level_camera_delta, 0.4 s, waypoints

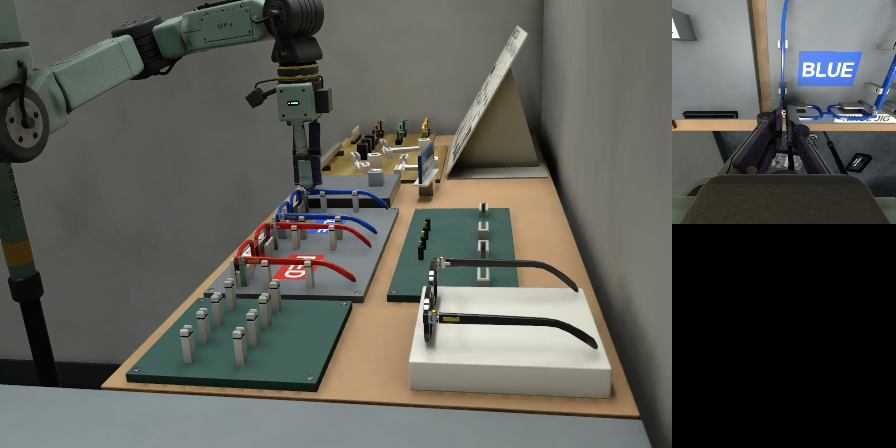R -63 249 1055, 0 100 0, -20 0 -98, 3. Camera 1119, -2 30 95, 100 7 0

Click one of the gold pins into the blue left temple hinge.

R500505500500500500497
